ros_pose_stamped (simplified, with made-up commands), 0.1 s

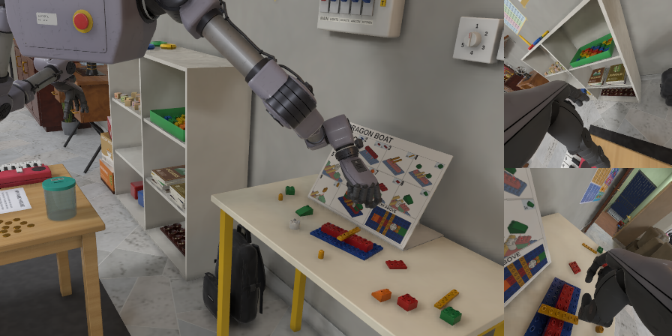R 209 -681 128, 0 0 -100, -66 -75 0, 9, tips 15 29 108, 22 63 110, 5 43 74, -11 40 66, -27 37 59. L 487 387 219, 0 0 -100, -100 0 0, 96, tips 15 12 123, 26 -105 124, 5 -106 125, -16 -106 122, -40 -102 103. Base. Camera -987 -643 647, 92 21 -34, 24 -97 5
right_pose: {position: {x: 0.2085, y: -0.6812, z: 0.1277}, orientation: {x: -0.935, y: 0.355, z: 0.001, w: 0.001}}
right_gripper: {position: 0.0092}
right_thumb: {thumb_x: 0.0152, thumb_y: 0.0290, thumb_z: 0.1084}
right_index: {index_x: 0.0223, index_y: 0.0632, index_z: 0.1098}
right_middle: {middle_x: 0.0050, middle_y: 0.0432, middle_z: 0.0740}
right_ring: {ring_x: -0.0113, ring_y: 0.0402, ring_z: 0.0661}
right_little: {little_x: -0.0270, little_y: 0.0373, little_z: 0.0592}
left_pose: {position: {x: 0.4870, y: 0.3874, z: 0.2189}, orientation: {x: -0.707, y: 0.707, z: 0.000, w: 0.000}}
left_gripper: {position: 0.0960}
left_thumb: {thumb_x: 0.0150, thumb_y: 0.0120, thumb_z: 0.1231}
left_index: {index_x: 0.0259, index_y: -0.1054, index_z: 0.1244}
left_middle: {middle_x: 0.0050, middle_y: -0.1062, middle_z: 0.1253}
left_ring: {ring_x: -0.0161, ring_y: -0.1063, ring_z: 0.1217}
left_little: {little_x: -0.0397, little_y: -0.1020, little_z: 0.1032}
base: {forward: 0.0000, left: 0.0000, turn_left: 0.000}

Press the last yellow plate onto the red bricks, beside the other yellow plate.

right_pose: {position: {x: 0.2082, y: -0.6826, z: 0.1281}, orientation: {x: -0.935, y: 0.355, z: 0.001, w: 0.000}}
right_gripper: {position: 0.0095}
right_thumb: {thumb_x: 0.0152, thumb_y: 0.0291, thumb_z: 0.1086}
right_index: {index_x: 0.0222, index_y: 0.0631, index_z: 0.1098}
right_middle: {middle_x: 0.0050, middle_y: 0.0433, middle_z: 0.0737}
right_ring: {ring_x: -0.0115, ring_y: 0.0401, ring_z: 0.0655}
left_pose: {position: {x: 0.4870, y: 0.3862, z: 0.2187}, orientation: {x: -0.707, y: 0.707, z: 0.000, w: 0.000}}
base: {forward: -0.0039, left: -0.0211, turn_left: -0.038}
